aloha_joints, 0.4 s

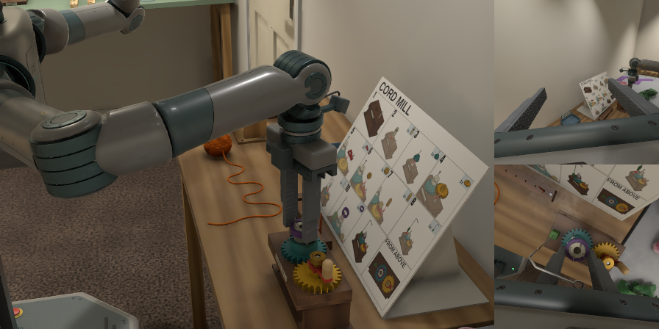R joints 114 69 -105 88 -82 97 -1, 574 -554 141, 1 1 -100, 32 -95 0, 45. L joints 73 53 -16 139 -102 67 45, 499 158 469, 68 -73 -7, -72 -68 12, 128. Torso joints 570. Base. Camera 320 -1430 727, 17 87 -46, 98 -20 -2
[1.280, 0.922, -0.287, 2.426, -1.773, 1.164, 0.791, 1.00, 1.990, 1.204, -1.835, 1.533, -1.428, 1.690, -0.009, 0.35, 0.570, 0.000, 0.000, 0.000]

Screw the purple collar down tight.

[1.281, 0.922, -0.287, 2.426, -1.773, 1.164, 0.791, 1.00, 1.982, 1.205, -1.826, 1.525, -1.425, 1.692, -0.180, 0.43, 0.570, 0.000, 0.000, 0.000]
